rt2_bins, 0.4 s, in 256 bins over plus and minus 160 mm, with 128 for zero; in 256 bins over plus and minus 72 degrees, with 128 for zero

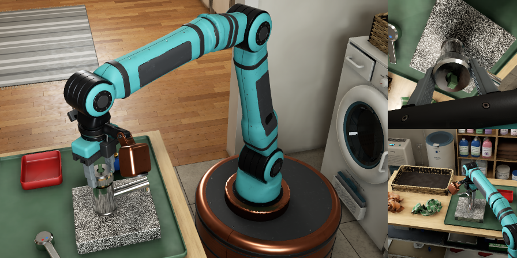R 748 173 1004, 0 0 -100, -91 -42 0, 54. Camera 1025 988 1712, -46 -69 -57, -83 55 1

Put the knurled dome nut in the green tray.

0 128 128 128 129 128 130 153
